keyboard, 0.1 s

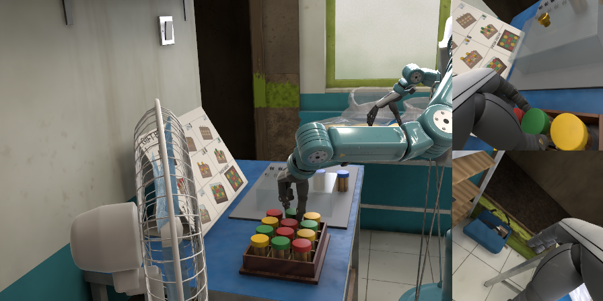R 622 431 1740, 5 100 -2, -91 6 41, 96, tips 15 -12 123, 21 106 124, 4 106 125. L 132 440 968, -1 100 1, 43 1 -90, 21, tips 15 -21 124, 16 -69 125, 6 -45 63. Base. Camera 1300, -2 28 96, 100 6 0

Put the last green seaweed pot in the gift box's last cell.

L> f1 x15
